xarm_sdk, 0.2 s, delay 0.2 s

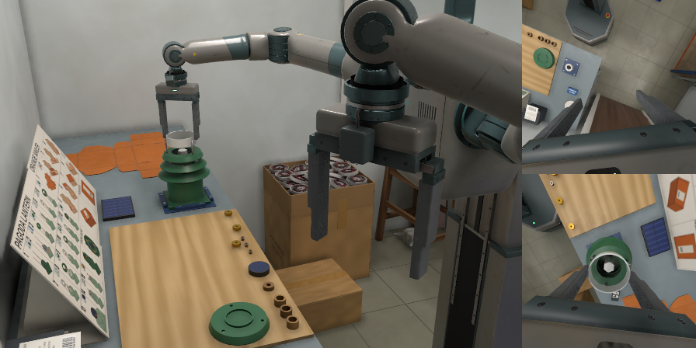R 565 -684 234, 0 0 -100, 89 -46 0, 95. L 478 477 438, 0 0 -100, -54 84 0, 128. Base. Camera 748 1001 770, -24 -90 -38, -96 27 -2
right.set_servo_cartesian([564.8, -683.8, 234.0, -179.8, 0.0, 62.3])
right.set_gripper_position(630)
left.set_servo_cartesian([477.9, 476.8, 438.1, -179.8, 0.2, -147.0])
left.set_gripper_position(850)
base.move(0.0, 0.0, 0.0)

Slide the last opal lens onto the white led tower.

right.set_servo_cartesian([564.0, -684.3, 205.8, -179.9, -0.1, 62.3])
right.set_gripper_position(564)
left.set_servo_cartesian([478.0, 476.5, 438.2, -179.8, 0.1, -147.0])
